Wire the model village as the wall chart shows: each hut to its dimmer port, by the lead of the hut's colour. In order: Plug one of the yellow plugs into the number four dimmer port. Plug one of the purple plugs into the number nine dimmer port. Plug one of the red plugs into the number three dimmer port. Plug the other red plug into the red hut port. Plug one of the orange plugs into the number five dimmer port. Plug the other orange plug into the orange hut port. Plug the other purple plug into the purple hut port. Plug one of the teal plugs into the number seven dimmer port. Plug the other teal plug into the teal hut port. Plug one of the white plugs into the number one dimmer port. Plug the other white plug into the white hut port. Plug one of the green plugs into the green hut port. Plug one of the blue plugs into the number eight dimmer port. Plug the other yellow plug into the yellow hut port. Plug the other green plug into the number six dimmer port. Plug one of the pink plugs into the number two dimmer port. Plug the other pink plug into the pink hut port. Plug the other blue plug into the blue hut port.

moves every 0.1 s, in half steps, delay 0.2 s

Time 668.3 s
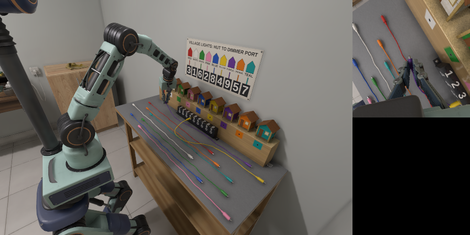C531 R486618498489594533594499534011e453517408

R560502423498534500500
R562502423500534500500
R562500421500534500500
R560500423498534500500
R560502423498534500500
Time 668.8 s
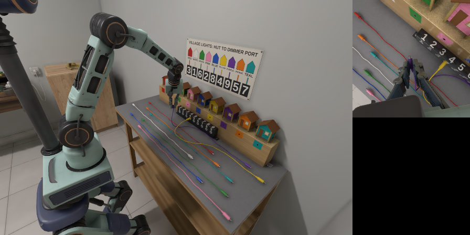C531 R500616476499594535600500502011e448510396

R560502423498534498500
R560500425498536498500
R558502425500536500500
R560502423500534500500
R562500423500534500500
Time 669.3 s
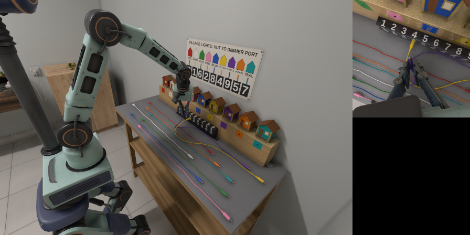C531 R517617455511594532595500469011e447508390

R562500425498536498500
R559506427498536498500
R559522441498532500500
R554542460500530500500
R543558488500528498500
